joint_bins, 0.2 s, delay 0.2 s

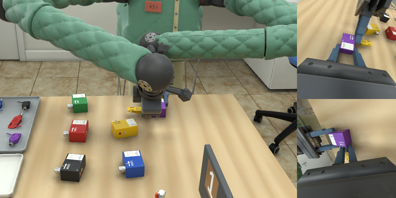R joints 97 28 -102 86 -53 103 -34, 746 -74 824, -61 -3 -80, 79 4 -61, 12. L joints 89 25 -100 126 -155 100 104, 696 -46 820, 86 5 -50, 6 -100 0, 40. Torso joints 472. Camera 1658 -116 1337, -88 4 -47, 2 100 4

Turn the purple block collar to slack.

128 128 128 128 128 128 128 0 128 128 128 128 128 128 128 69 128
